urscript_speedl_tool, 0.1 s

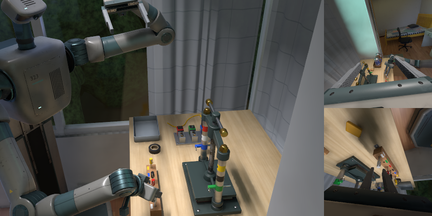R -37 859 802, 35 76 55, -84 0 54, 31. L -123 310 1107, 31 40 -86, -95 9 -30, 128. Camera 1756, -1 52 86, 100 1 0

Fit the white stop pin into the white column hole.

speedl(in_tool([0.032, 0.003, 0.042, 0.00, 0.00, 0.00]), a=5) # right
rq_move(193) # right
speedl(in_tool([0.000, 0.000, 0.000, 0.00, 0.00, 0.00]), a=5) # left
rq_move(0) # left
